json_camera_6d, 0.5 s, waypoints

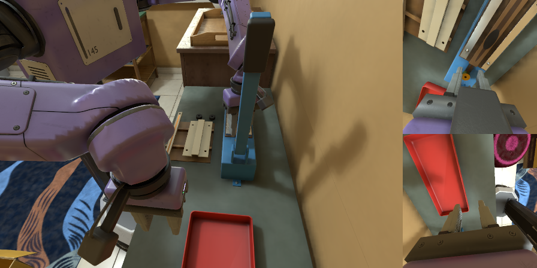R -66 146 348, 4 74 67, -99 -6 12, 40. L 111 -16 609, 3 78 63, 97 -17 16, 35. Base. Camera 524, -4 -74 -67
{"right": {"position": [-0.066, 0.146, 0.348], "rotation": [-0.132, 0.673, -0.728, -0.990, -0.061, 0.123], "gripper": 0.040}, "left": {"position": [0.111, -0.016, 0.609], "rotation": [-0.230, -0.604, 0.763, 0.973, -0.166, 0.162], "gripper": 0.035}, "base": [0.000, 0.000, 0.000]}

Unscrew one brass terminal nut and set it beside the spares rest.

{"right": {"position": [-0.066, 0.146, 0.349], "rotation": [-0.132, 0.673, -0.727, -0.990, -0.061, 0.123], "gripper": 0.040}, "left": {"position": [0.110, 0.017, 0.606], "rotation": [-0.235, -0.584, 0.777, 0.972, -0.167, 0.168], "gripper": 0.035}, "base": [0.000, 0.000, 0.000]}
